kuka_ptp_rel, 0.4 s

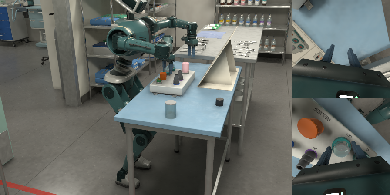R joints 87 18 -92 125 -94 89 -125, 284 -13 83, 0 0 -100, -78 62 0, 64. L joints 89 77 -86 124 -89 92 -88, 360 318 115, 0 -1 -100, -71 71 -1, 43. Torso joints 378. Base. Camera 918 -1915 728, -36 85 -38, 93 38 -3

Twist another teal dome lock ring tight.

R: PTP_REL {A1 0.61, A2 0.10, A3 -0.50, A4 -0.03, A5 0.32, A6 -0.67, A7 -36.42}
